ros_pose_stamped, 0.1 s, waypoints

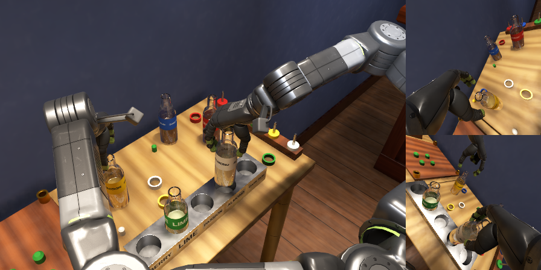R 424 154 181, 0 0 -100, 84 54 0, 44, tips 15 17 124, 24 76 126, 6 75 126, -10 41 57, -22 41 52. L 563 388 186, 0 0 -100, -89 46 0, 67, tips 15 -6 124, 24 -88 126, 6 -88 126, -10 -40 66, -21 -40 59. Base. Camera -27 530 775, 60 -41 -69, -56 -83 0
right_pose: {position: {x: 0.4242, y: 0.1538, z: 0.1808}, orientation: {x: 0.480, y: 0.877, z: 0.001, w: 0.001}}
right_gripper: {position: 0.0439}
right_thumb: {thumb_x: 0.0151, thumb_y: 0.0165, thumb_z: 0.1244}
right_index: {index_x: 0.0244, index_y: 0.0757, index_z: 0.1257}
right_middle: {middle_x: 0.0062, middle_y: 0.0753, middle_z: 0.1256}
right_ring: {ring_x: -0.0100, ring_y: 0.0413, ring_z: 0.0569}
right_little: {little_x: -0.0215, little_y: 0.0408, little_z: 0.0521}
left_pose: {position: {x: 0.5635, y: 0.3876, z: 0.1856}, orientation: {x: -0.520, y: 0.854, z: -0.001, w: 0.000}}
left_gripper: {position: 0.0671}
left_thumb: {thumb_x: 0.0153, thumb_y: -0.0056, thumb_z: 0.1243}
left_index: {index_x: 0.0236, index_y: -0.0876, index_z: 0.1256}
left_middle: {middle_x: 0.0064, middle_y: -0.0876, middle_z: 0.1255}
left_ring: {ring_x: -0.0101, ring_y: -0.0400, ring_z: 0.0662}
left_little: {little_x: -0.0211, little_y: -0.0396, little_z: 0.0592}
base: {forward: 0.0000, left: 0.0000, turn_left: 0.000}

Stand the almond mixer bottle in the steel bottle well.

right_pose: {position: {x: 0.4216, y: 0.1532, z: 0.1744}, orientation: {x: 0.480, y: 0.877, z: 0.000, w: -0.001}}
right_gripper: {position: 0.0297}
right_thumb: {thumb_x: 0.0169, thumb_y: 0.0404, thumb_z: 0.1194}
right_index: {index_x: 0.0227, index_y: 0.0625, index_z: 0.1235}
right_middle: {middle_x: 0.0061, middle_y: 0.0633, middle_z: 0.1223}
right_ring: {ring_x: -0.0098, ring_y: 0.0407, ring_z: 0.0576}
right_little: {little_x: -0.0208, little_y: 0.0402, little_z: 0.0525}
left_pose: {position: {x: 0.5632, y: 0.3872, z: 0.1853}, orientation: {x: -0.519, y: 0.855, z: 0.001, w: 0.002}}
left_gripper: {position: 0.0680}
left_thumb: {thumb_x: 0.0151, thumb_y: -0.0053, thumb_z: 0.1243}
left_index: {index_x: 0.0235, index_y: -0.0883, index_z: 0.1253}
left_middle: {middle_x: 0.0063, middle_y: -0.0874, middle_z: 0.1255}
left_ring: {ring_x: -0.0102, ring_y: -0.0402, ring_z: 0.0657}
left_little: {little_x: -0.0211, little_y: -0.0398, little_z: 0.0591}
base: {forward: 0.0002, left: -0.0001, turn_left: 0.000}
